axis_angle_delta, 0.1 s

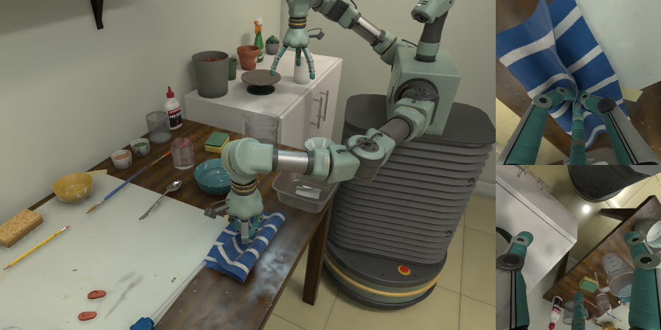R 450 46 243, 0 0 -100, 0 100 0, 142, tips 0 -82 147, 71 41 147, -71 41 147. L 446 674 24, 0 1 -100, 98 -20 0, 5, tips 0 4 148, 12 -7 148, -11 -7 148. Camera 246 1282 679, 25 -79 -57, -96 -29 -1

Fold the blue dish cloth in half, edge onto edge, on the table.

right position: 0.0 0.0 0.0
left position: 0.6 -0.3 -0.1; gripper: 0.0; thumb: 0.0 -0.5 -0.2; index: -0.4 0.3 -0.1; middle: 0.6 0.4 -0.3
